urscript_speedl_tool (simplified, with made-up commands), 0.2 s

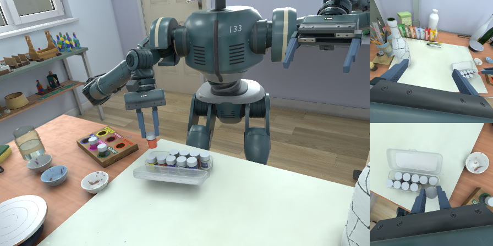R -144 392 673, 3 91 -42, -100 0 -8, 27. L 258 201 570, -50 53 -68, -79 3 61, 110. Base. Camera 501, -5 48 87, 99 11 0

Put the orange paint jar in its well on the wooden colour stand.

right: speedl(in_tool([-0.075, 0.130, -0.102, -0.02, 0.01, 0.04]), a=5)
right: rq_move(203)
left: speedl(in_tool([0.000, 0.000, 0.000, 0.00, 0.00, 0.00]), a=5)
left: rq_move(0)
set_base([0.000, 0.000, 0.00])
